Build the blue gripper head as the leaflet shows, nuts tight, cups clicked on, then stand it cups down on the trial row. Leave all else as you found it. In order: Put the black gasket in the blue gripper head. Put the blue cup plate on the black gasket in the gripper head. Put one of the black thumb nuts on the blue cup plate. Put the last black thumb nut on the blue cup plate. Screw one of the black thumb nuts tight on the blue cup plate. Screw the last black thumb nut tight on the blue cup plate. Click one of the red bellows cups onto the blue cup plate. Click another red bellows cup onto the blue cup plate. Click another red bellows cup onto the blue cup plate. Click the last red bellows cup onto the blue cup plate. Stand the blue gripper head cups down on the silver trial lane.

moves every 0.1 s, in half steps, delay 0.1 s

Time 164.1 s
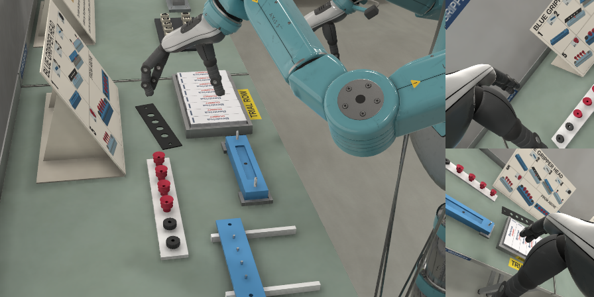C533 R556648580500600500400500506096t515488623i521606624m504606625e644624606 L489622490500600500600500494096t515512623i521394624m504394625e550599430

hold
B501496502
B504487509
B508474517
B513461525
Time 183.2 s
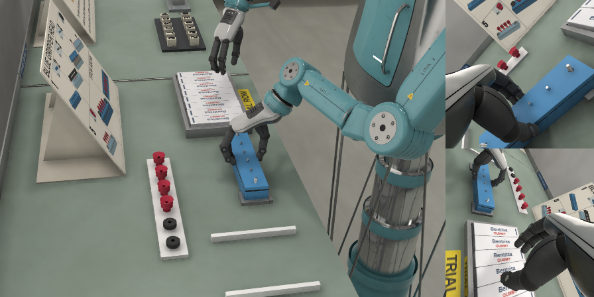C533 R509668613500600500447500415046t515516624i521577625m504577625e572593675 L519690542499600497599501516044t515485624i520426625m505426625e582637484

L500502500t500484498i500509499m500506499
Lt500499500i500500501m500501500
Lt500501500i500499500m500499500
Lt500501500i500499500m500498500
Lt500502500i500498500m500498500
Lt500502500i500497500m500497500
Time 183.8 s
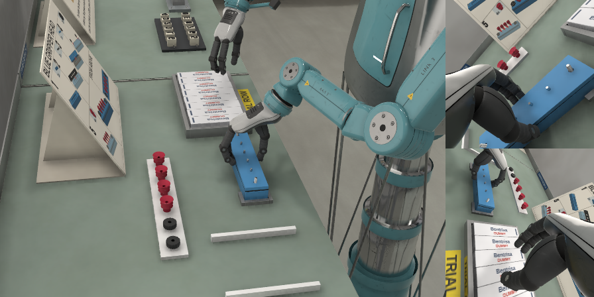C533 R509668613500600500447500415046t515516624i521577625m504577625e572593675 L519691542500600497599501516049t515487625i521424626m504423625e582637484

Lt500504500i500493500m500495500
Lt500502500i500495499
Lm500497500
Lt500499500
L500484500t500504500i500494500m500494500
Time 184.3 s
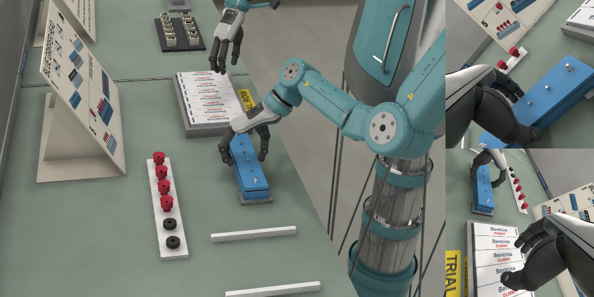C533 R509668613500600500447500415046t515516624i521577625m504577625e572593675 L519691542500600497599501516057t515490625i521418625m504419625e582637484

L500460500t500510500i500489500m500488500
L500440498t500515500i500485500m500484500
L500434500t500518499i500486500m500482500
L500448500t500514498i500490500m500486500
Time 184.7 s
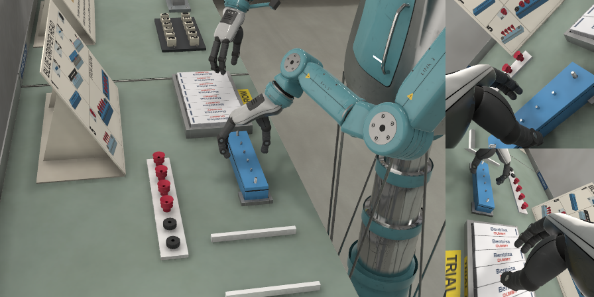C533 R509668613500600500447500415046t515516624i521577625m504577625e572593675 L519684542499600497599501516076t515498625i521407625m504408626e581637483

L500474500i500493499
Li500496499
hold
hold
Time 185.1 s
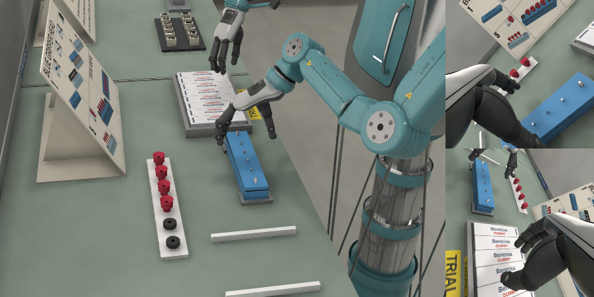C533 R509668613500600500447500415046t515516624i521577625m504577625e572593675 L520677542499600497599501516096t515512623i521397625m504394626e580636483

hold
Lm500502500
Li498499500m500519498
Li496500499m500549483
Li495500499m501557459
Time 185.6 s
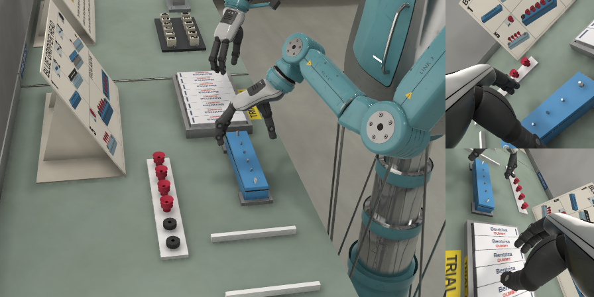C533 R509668613500600500447500415046t515516624i521577625m504577625e572593675 L519677542499600497599501516096t515512623i520395624m504399625e580636483

Lm502540453
Li498499500m502516466
hold
Lm500501495
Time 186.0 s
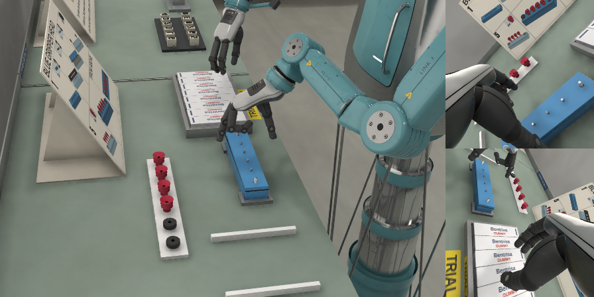C533 R509668613500600500447500415046t515516624i521577625m504577625e572593675 L520677542499600497599501516072t515512623i516394623m506455579e580636483

Lt500497501
L483500478500508500500t500489502i500506502
L458502445500522500500t500484502i500511502e483482436
L440504419502532498500i500511501e479470410
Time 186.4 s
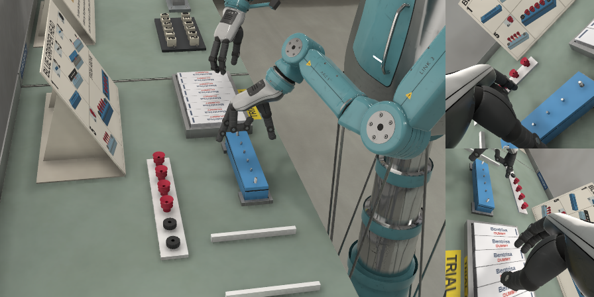C533 R509668614500600500447500415046t515516624i521577625m504577625e572593675 L518677540499600497599501514069t515509624i515395624m506456574e580636482

L437504412502536498500t500490499i500511500e481464408
L437504412502538500500t500492499i500510499
L438504414502538500500t500490499i500512500
L438504414502536500500t500487500i500513500
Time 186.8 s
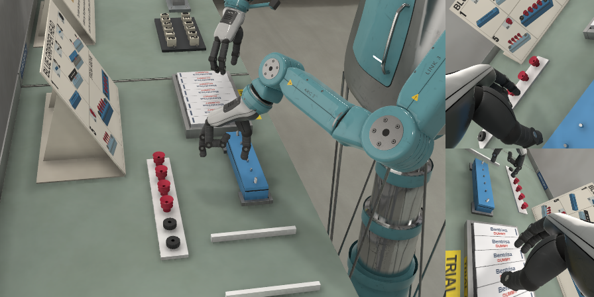C533 R509668613500600500447500415046t515516624i521577625m504577625e572593675 L506678523500600497599500489045t515493624i515410625m506456574e575629464

L438504414502536500500t500489500i500513500
L438504414502536500500t500494500i500507500m500500499
L438504414502536498500t500502500i500501500m501500500
L441510421502534498500t500499500i500502500
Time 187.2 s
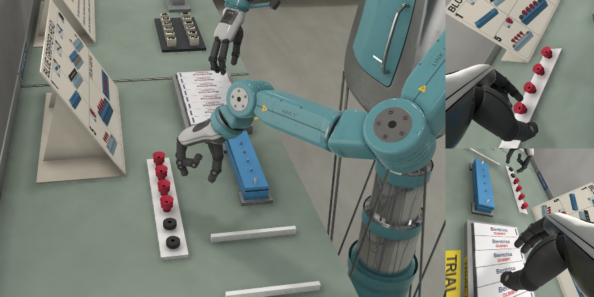C533 R509668613500600500447500415046t515516624i521577625m504577625e572593675 L493679506500600498593500464025t515481624i515425625m506456574e571620452

L448520431502532500500t501493499i501509499m500500499
L463532451502524502500t502481497i502520496m500500497
L480544472t500499500i500501500m500500501
L494540489i499493501
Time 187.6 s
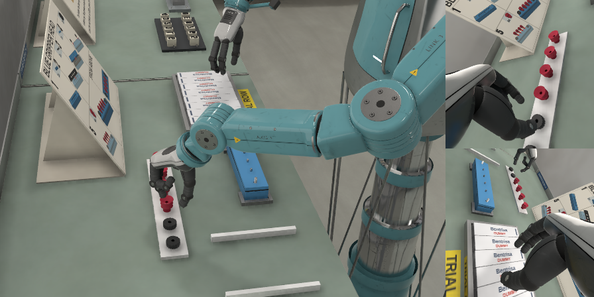C533 R509668613500600500447500415046t515516624i521577625m504577625e572593675 L482683491500600500583500445015t516475623i516433624m506456573e564613452

Lm500500502
hold
hold
L500504500
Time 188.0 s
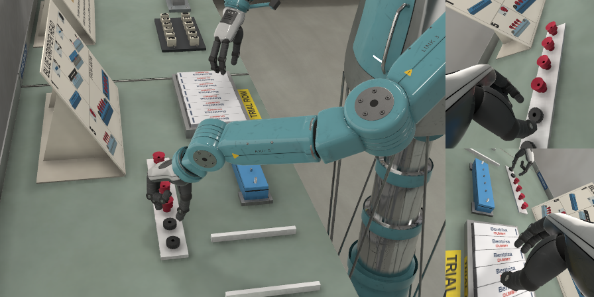C533 R509668613500600500447500415046t515516624i521577625m504577625e572593675 L481688490500600500583500444022t515479624i515427625m507456574e564614455

L500514502
L500524502
L502526502
L500522500t500497500i500502500
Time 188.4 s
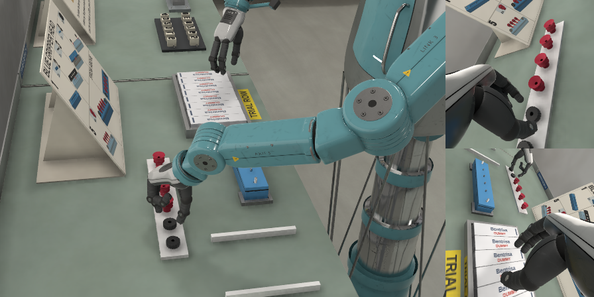C533 R509668613500600500447500415046t515516624i521577625m504577625e572593675 L481690490500600500583500444023t515479624i515427625m506456574e564615457

L500520500t500495500i500504500
L500520500
Lt500496500i500504500
L500506500t500497500i500504500
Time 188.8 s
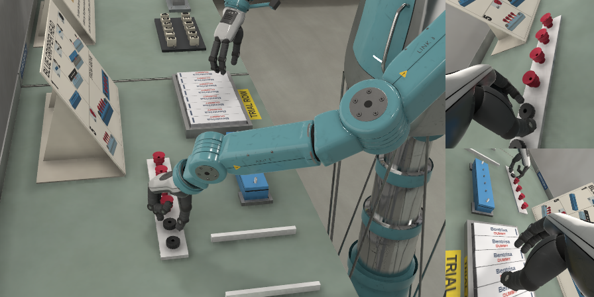C533 R509668613500600500447500415046t515516624i521577625m504577625e572593675 L481695490500600500583500444018t515476624i516430625m506456574e563617460

Lt500497500i500504500
Lt500497500i500504500
Lt500496500i500504500
Lt500500499i500501500
Lt500495499i500505499m500500499
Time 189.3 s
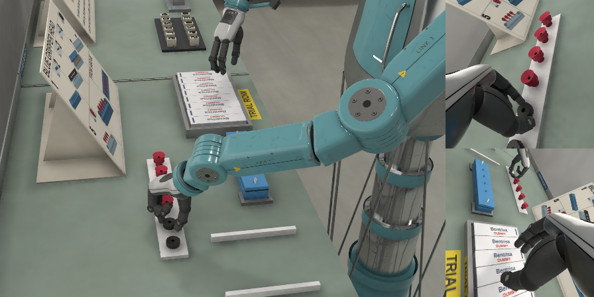C533 R509668613500600500447500415046t515516624i521577625m504577625e572593675 L481696490500600500583500444012t515472624i515434626m506456574e563617460

Lt501491498i501510497m500500497
Lt501488497i502513496
L500482500m500500497
L503450504t501487497i502512497m500500497
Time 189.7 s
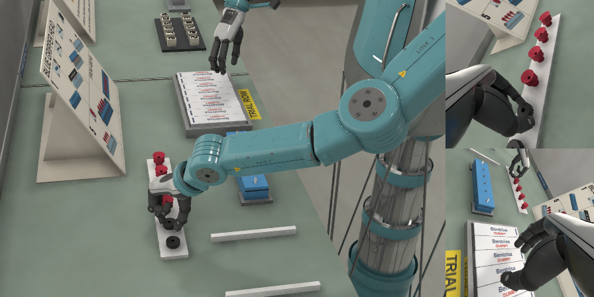C533 R509668613500600500447500415046t515516624i521577625m504577625e572593675 L481696490500600500583500444011t515471624i515435625m507456572e563617460

L506428513m500500497e507474451
L515426532500498498500m500500497e508474454
L526442557502494498500
L536464584502488500500t501488497i501513496m500500497
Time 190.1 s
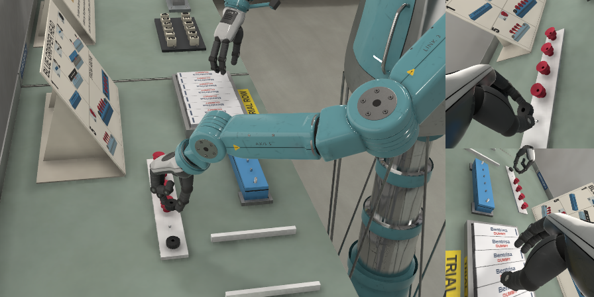C533 R509668613500600500447500415046t515516624i521577625m504577625e572593675 L483683493500600499583500444010t515471624i516435625m507456568e564613452

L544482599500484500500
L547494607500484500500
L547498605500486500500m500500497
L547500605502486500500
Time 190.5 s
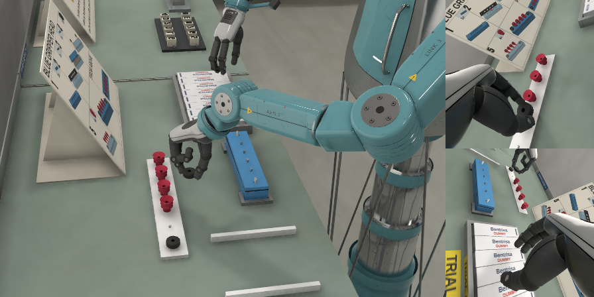C533 R509668613500600500447500415046t515516624i521577625m504577625e572593675 L491678512500600500588500452010t515471624i515435625m507456566e567617454

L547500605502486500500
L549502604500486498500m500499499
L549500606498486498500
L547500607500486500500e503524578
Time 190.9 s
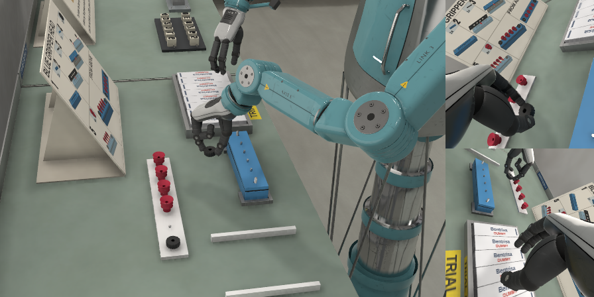C533 R509668613500600500447500415046t515516624i521577625m504577625e572593675 L501678534500600500592500461010t515471624i515435625m507456563e568625466

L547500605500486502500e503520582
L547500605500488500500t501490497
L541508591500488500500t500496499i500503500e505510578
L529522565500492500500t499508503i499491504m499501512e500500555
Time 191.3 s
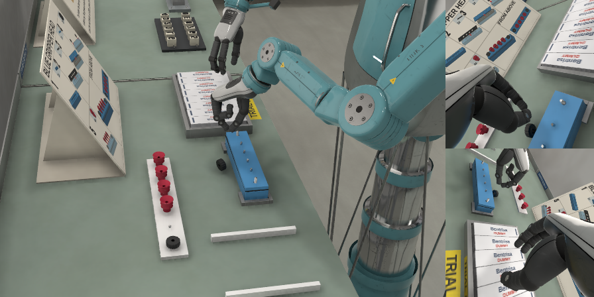C533 R509668613500600500447500415046t515516624i521577625m504577625e572593675 L511678556500600500596500471000t516460621i517447622m507455563e569630483

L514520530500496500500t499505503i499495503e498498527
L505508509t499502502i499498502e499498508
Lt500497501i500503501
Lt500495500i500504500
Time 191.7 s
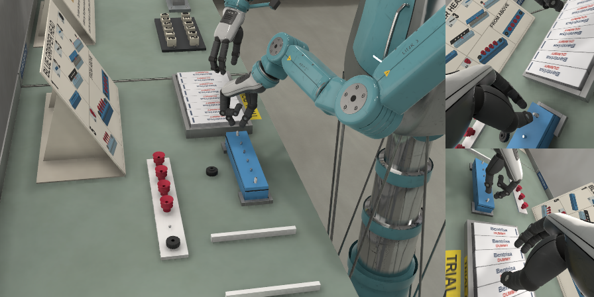C533 R509668613500600500447500415046t515516624i521577625m504577625e572593675 L515681564500600500597500475001t515464624i516441625m506457574e569630491

Lt500496500i501505500
L497498494504500499500t500505500i500496500
L489492479512502496500t500512500i499489500
L483488462521502493500t500517500i499483500
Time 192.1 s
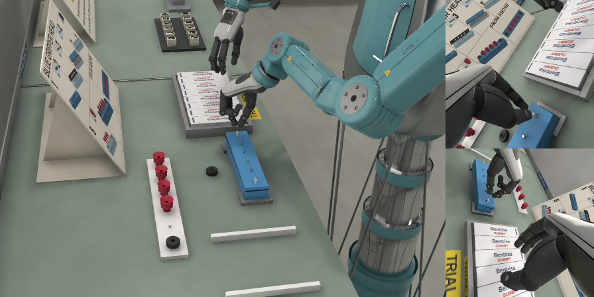C533 R509669614500600500447500415046t515516624i521577625m504577625e572593675 L515681564500600501597500475000t515461624i516445626m506456574e569630490

L475492451531502490500t500517500i499483500
L472498447535504489500
L472500445535504489500
L472500443535504489500
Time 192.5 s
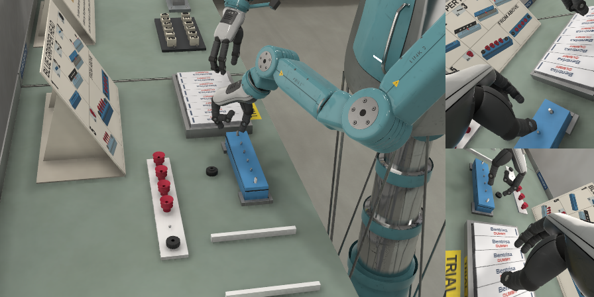C533 R509668613500600500447500415046t515516624i521577625m504577625e572593675 L511680556507598520596499472023t515479624i515426626m506456575e570630477

L472502443535504489500
L472504445535504491500
L474506447535504489500
L475506449535504489500
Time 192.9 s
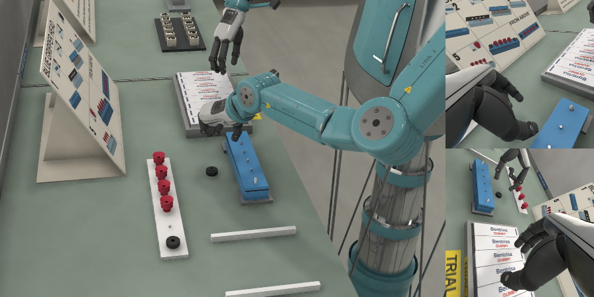C533 R509668613500600500447500415046t515516624i521577625m504577625e572593675 L506680545515589543595499469026t515482624i515424626m506456575e571627465

L475512453535502489500
L478520459531502492500e496498503
L483530468523502493500
L487538478514500496500
